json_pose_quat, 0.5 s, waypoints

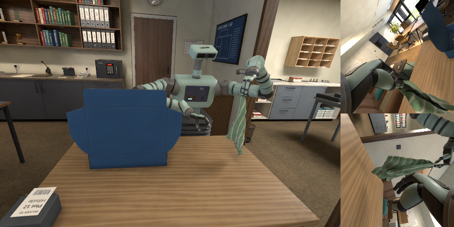R 474 -48 157, 70 10 -71, 32 84 44, 28, tips 13 19 104, 18 60 105, 3 60 105. L 556 105 389, 20 -16 -97, -77 58 -26, 0, tips 12 -34 105, 18 -42 105, 4 -38 106. Base. Camera 1302 -373 566, -93 14 -35, 13 99 5
{"right": {"position": [0.474, -0.048, 0.157], "rotation": [0.352, 0.242, 0.891, 0.153], "gripper": 0.028, "thumb": [0.013, 0.019, 0.104], "index": [0.018, 0.060, 0.105], "middle": [0.003, 0.060, 0.105]}, "left": {"position": [0.556, 0.105, 0.389], "rotation": [0.057, -0.443, 0.887, -0.116], "gripper": 0.000, "thumb": [0.012, -0.034, 0.105], "index": [0.018, -0.042, 0.105], "middle": [0.004, -0.038, 0.106]}, "base": [0.000, 0.000, 0.000]}

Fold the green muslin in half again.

{"right": {"position": [0.477, -0.038, 0.158], "rotation": [0.423, 0.114, 0.888, 0.138], "thumb": [0.012, 0.019, 0.104]}, "left": {"position": [0.556, 0.101, 0.389], "rotation": [0.064, -0.496, 0.858, -0.115], "thumb": [0.015, -0.058, 0.094], "index": [0.016, -0.027, 0.099], "middle": [0.004, -0.031, 0.102]}, "base": [0.000, 0.001, 0.000]}
